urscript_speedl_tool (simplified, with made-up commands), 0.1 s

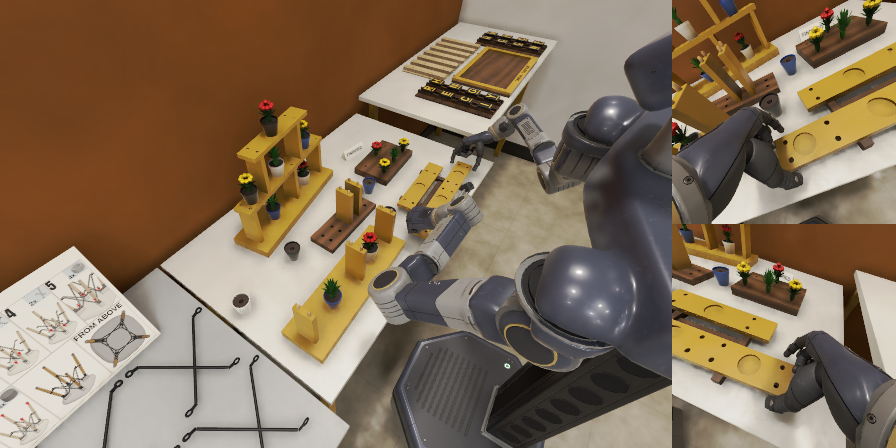R 468 807 1022, -24 91 -35, -83 0 56, 48, tips 15 3 125, 15 89 126, 6 43 74, -10 40 66, -21 39 59. L 254 808 703, 14 97 21, 83 0 -56, 49, tips 15 -3 125, 15 -90 126, 7 -44 74, -10 -40 66, -21 -39 59. Base. Camera 846, -2 74 67, 100 2 0

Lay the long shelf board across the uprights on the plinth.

right: speedl(in_tool([-0.011, -0.002, 0.018, 0.00, 0.00, 0.00]), a=5)
right: rq_move(138)
right: set_thumb([0.000, 0.010, 0.000])
right: set_index([-0.001, -0.021, 0.000])
right: set_middle([0.000, 0.000, 0.000])
right: set_ring([0.000, 0.000, 0.000])
right: set_little([0.000, 0.000, 0.000])
left: speedl(in_tool([0.002, 0.001, 0.026, 0.00, 0.00, 0.00]), a=5)
left: rq_move(133)
left: set_thumb([0.000, 0.000, 0.000])
left: set_index([0.000, 0.012, 0.000])
left: set_middle([0.000, 0.000, 0.000])
left: set_ring([0.000, 0.000, 0.000])
left: set_little([0.000, 0.000, 0.000])
set_base([0.000, 0.000, 0.00])
